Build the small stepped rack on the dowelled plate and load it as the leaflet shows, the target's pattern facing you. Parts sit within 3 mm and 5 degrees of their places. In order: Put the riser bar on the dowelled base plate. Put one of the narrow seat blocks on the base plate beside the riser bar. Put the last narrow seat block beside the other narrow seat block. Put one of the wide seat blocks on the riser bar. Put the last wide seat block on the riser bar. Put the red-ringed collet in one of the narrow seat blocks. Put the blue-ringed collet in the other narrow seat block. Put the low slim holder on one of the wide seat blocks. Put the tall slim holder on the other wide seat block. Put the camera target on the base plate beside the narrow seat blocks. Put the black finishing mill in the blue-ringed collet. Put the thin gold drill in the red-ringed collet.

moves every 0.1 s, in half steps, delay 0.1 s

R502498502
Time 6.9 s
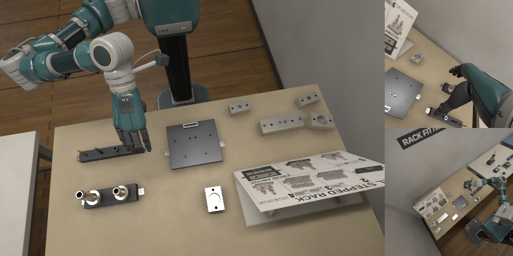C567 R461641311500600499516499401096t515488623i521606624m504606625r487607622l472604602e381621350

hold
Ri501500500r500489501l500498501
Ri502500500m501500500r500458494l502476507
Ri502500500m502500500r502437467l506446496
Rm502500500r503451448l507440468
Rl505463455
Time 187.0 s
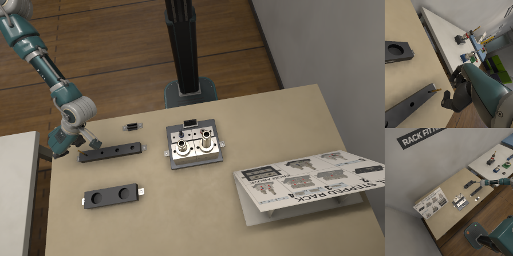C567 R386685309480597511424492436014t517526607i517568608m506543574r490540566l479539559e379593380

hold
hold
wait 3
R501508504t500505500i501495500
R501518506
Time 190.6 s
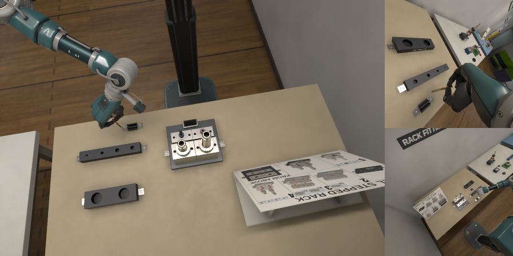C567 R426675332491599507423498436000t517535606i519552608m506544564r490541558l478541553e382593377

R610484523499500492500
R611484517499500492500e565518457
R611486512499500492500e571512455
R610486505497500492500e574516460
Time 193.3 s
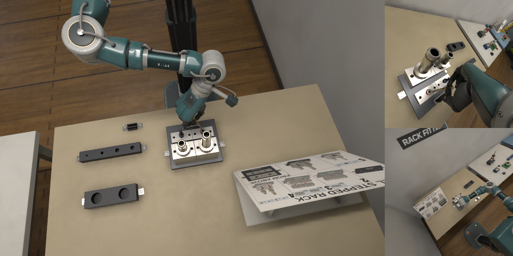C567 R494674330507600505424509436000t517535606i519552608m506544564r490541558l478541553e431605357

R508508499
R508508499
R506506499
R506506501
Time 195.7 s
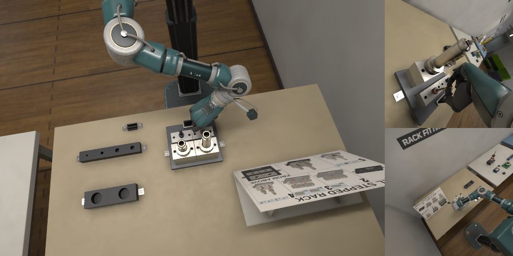C567 R500683329481598507424490436000t517535606i519552608m506544564r490541558l478541553e453609359

R502512502
R502512502
R502510502
R500506502
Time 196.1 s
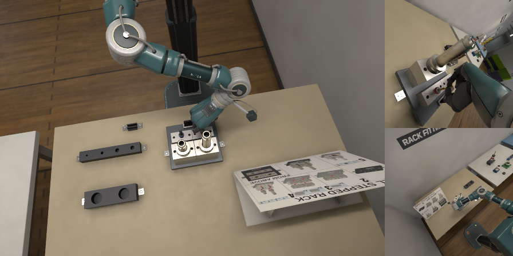C567 R500685329481598507424490436000t517535606i519552608m506544564r490541558l478541553e453611359

hold
R502498502
R502498502
hold
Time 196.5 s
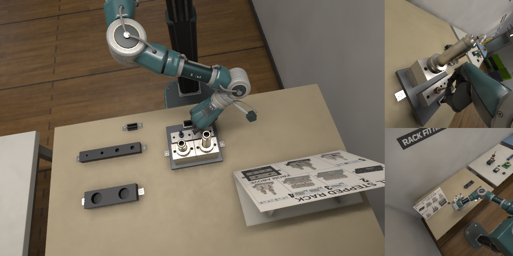C567 R500685329481598507424490436000t517535606i519552608m506544564r490541558l478541553e453611359

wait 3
Rt501502499i501498499r500501500
R500498502t500501500i500499500r500500499
Rt500499500i500501500r500499500
R502498502t500498500i500502500r500499500
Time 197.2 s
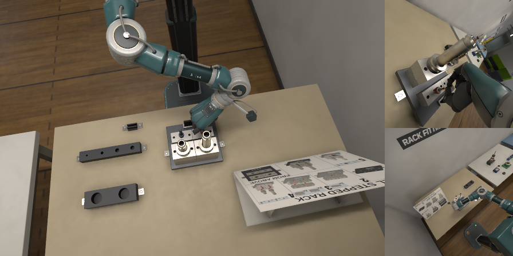C567 R500685329481598507424490436000t517535607i519552608m506544564r490541557l478541553e453611359

Rt500497500i500502500
Ri499503500r500501500
Rt500494500i498510499m500499503r500500502l500499502
Rt500496500m500500506r500500504l500500503
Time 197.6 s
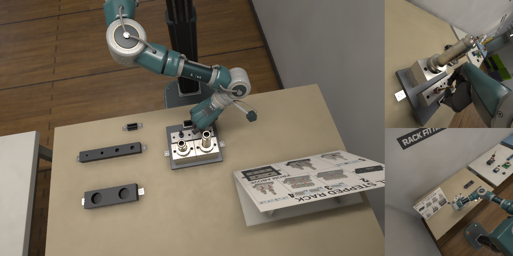C567 R500685329481598507424490436003t517531607i519555608m506544564r490541558l479541553e453611359

Rt500499500m500500506r500499503l500499503
R500492502t500499500i499504500m500500506r500500502l500500503
R500470502t500494500i499508500r500500502
R499446508t498488501i498513500r500500502l500500502
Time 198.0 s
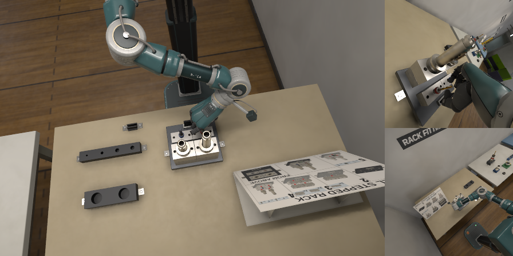C567 R500684329481598507424490436012t517528606i517565608m506544572r490540562l478540557e453611359

R498428526t498488502i498513501m500500502r500500502e487452480
R495422550r500500502e489426474
R490418569500500502500r500500502l501500501e491412475
R486422585t500499500r500500502e497408479
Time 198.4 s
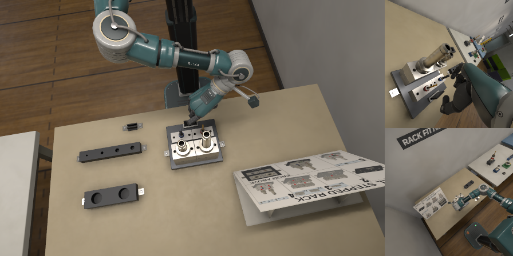C567 R499670335481598506424490436031t515515608i516579609m506544574r490540564l478540558e450602356

R485428595e504406484
R483442595l500499501e511414491
R487468579e518440499
R492492557e520458501
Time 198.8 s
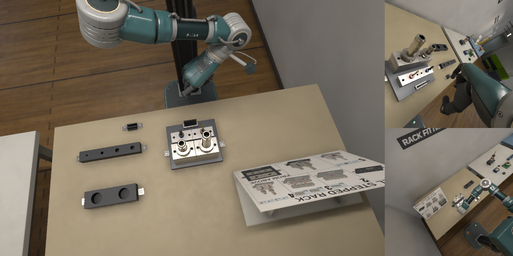C567 R495657353481598506424489436032t515514608i516580609m506544574r490540566l479539559e450584352

R498508530e518476501
R498510512e512488502
hold
R502502502
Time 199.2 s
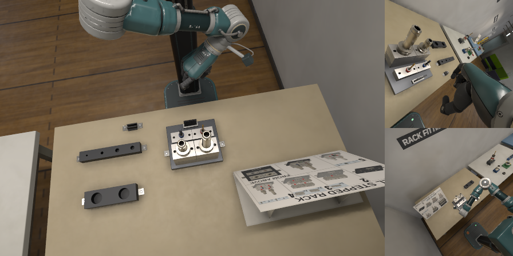C567 R494658358481598507424489436032t515514608i516580609m506544575r490540566l478539560e453578353

hold
hold
hold
hold
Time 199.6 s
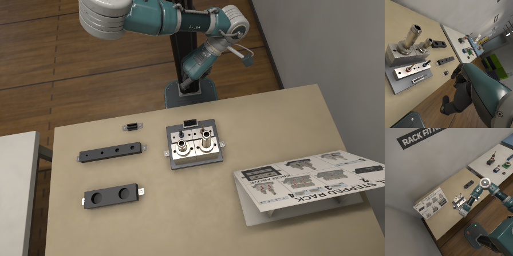C567 R494658358481598507424489436032t515514608i516580609m506544575r490540566l478539560e454577353

hold
hold
hold
hold
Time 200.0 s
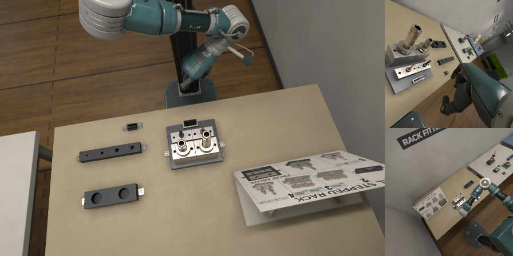C567 R494658358481598507424490436032t515514608i516580609m506544575r490540566l478539560e454577353

done
